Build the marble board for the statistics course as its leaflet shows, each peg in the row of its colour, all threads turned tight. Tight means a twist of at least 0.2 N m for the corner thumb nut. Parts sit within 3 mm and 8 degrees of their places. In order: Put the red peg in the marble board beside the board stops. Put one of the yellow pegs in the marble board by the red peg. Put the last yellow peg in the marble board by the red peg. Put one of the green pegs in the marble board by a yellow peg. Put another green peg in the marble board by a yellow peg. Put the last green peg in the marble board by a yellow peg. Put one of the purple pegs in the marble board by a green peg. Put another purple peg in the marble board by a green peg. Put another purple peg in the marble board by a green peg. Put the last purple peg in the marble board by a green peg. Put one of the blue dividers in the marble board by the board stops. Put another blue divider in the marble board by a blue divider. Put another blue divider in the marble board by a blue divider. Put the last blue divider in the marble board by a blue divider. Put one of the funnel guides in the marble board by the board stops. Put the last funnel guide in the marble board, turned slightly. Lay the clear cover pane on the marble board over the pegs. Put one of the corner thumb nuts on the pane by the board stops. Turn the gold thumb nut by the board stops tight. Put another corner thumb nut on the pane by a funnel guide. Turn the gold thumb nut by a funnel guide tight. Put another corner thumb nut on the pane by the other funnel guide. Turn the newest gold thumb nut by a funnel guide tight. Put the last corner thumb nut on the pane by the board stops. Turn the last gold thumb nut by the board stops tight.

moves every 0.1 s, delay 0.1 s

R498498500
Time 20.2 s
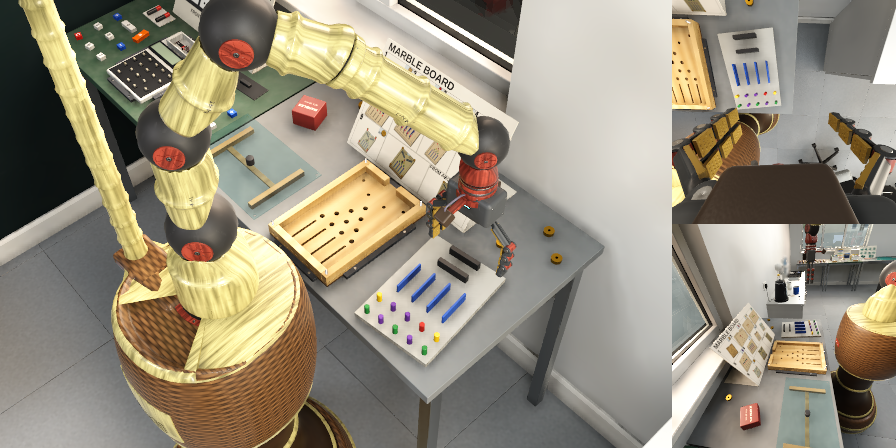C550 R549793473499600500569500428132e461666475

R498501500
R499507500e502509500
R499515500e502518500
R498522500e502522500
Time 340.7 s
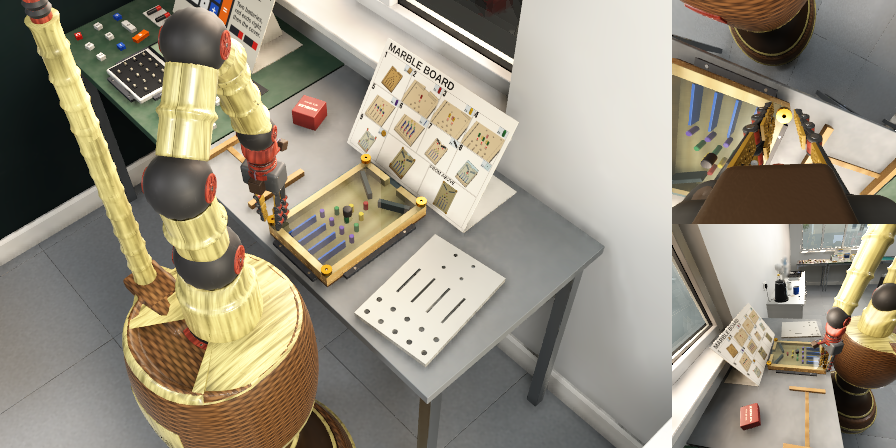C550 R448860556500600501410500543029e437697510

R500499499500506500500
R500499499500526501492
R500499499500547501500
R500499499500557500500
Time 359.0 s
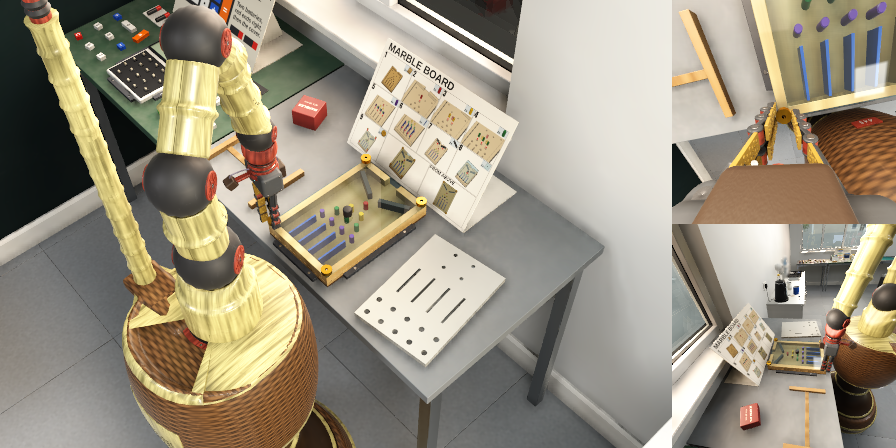C550 R448861556500600500529500404023e438698512

R501498499501559500500
R501498499501559500500
R501498499501559500500
R501498499501559500500
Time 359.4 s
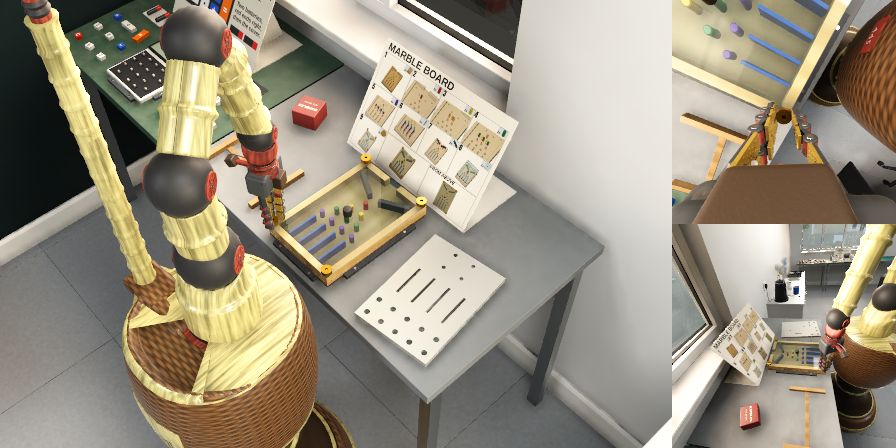C550 R448861556500600500453500412023e438698511

R501498499501559500500
R501498499500559500500
R500498499500555500500
R500498499500534500500
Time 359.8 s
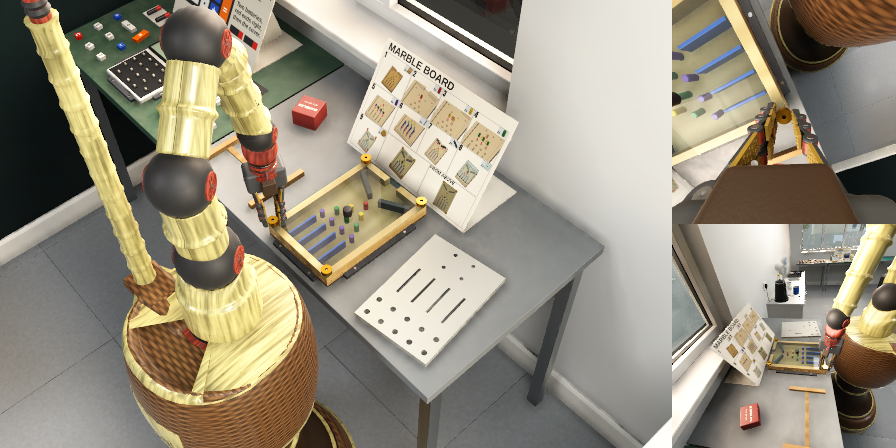C550 R448861556500600500402500481023e438698511

R501498499501512500500
hold
hold
R500499499500500500500
hold
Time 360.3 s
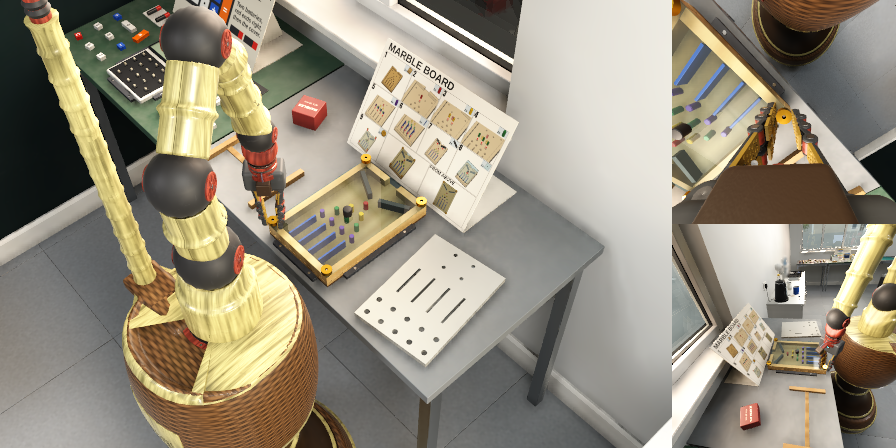C550 R448861556500600500400500502023e438698511

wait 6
R500498499500500500510
hold
R500498499500499500500
hold
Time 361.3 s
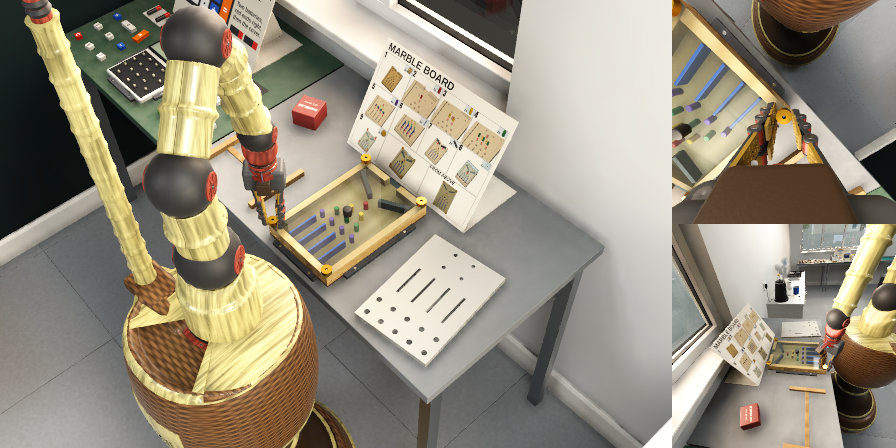C550 R448861556500600500400500501025e438698511

R501499499500499500500
R500499499500499500500
R500498499500495500500
R500498499501476500500
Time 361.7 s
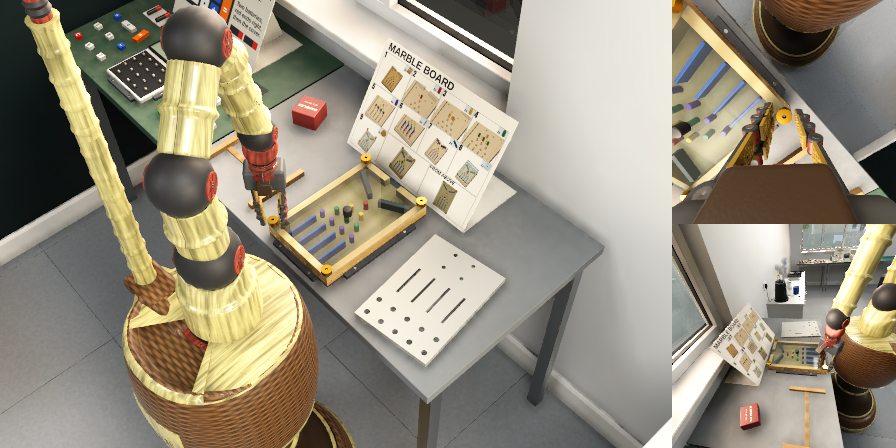C550 R448861556500600500400500499033e438698512

R500499498501456500500
R500499498500447499500
R500498499500445499500
R500498499500445500500
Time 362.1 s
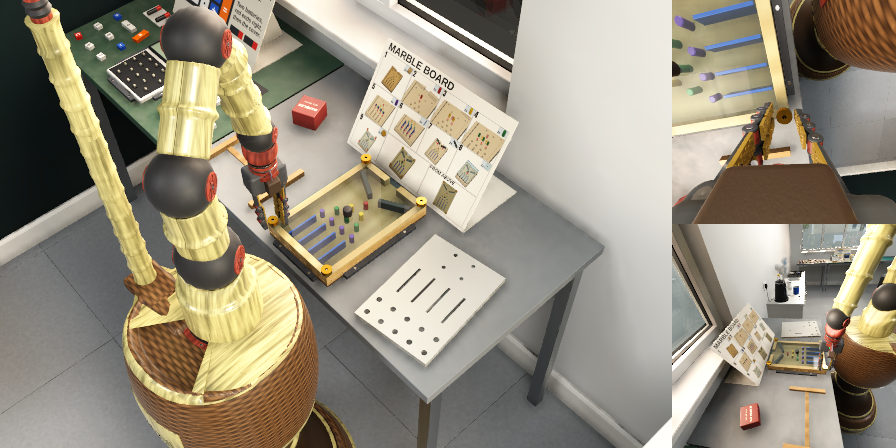C550 R448861556500600500421501438033e438698511

R500499499500445500500
R500499499500445499500
R500498498500445499500
R500498498500445500500
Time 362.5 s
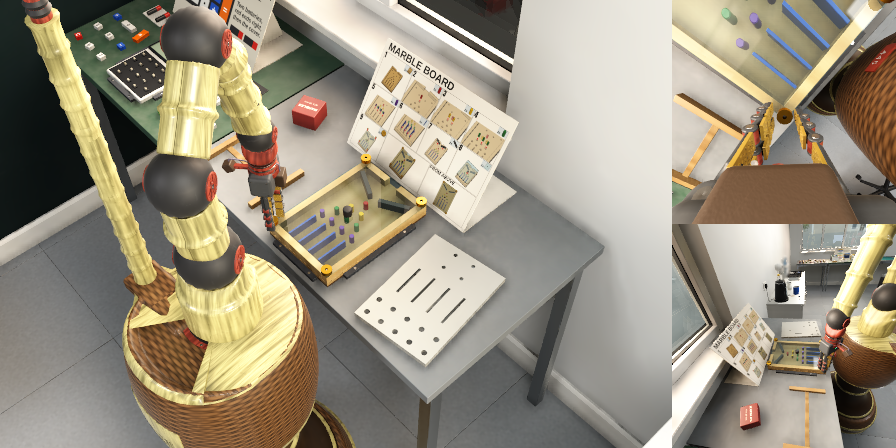C550 R448861556500600501493501400033e438698511

R500499499500445500500
R500499499500445500500
R500499499500445499500
R500498499500445499500
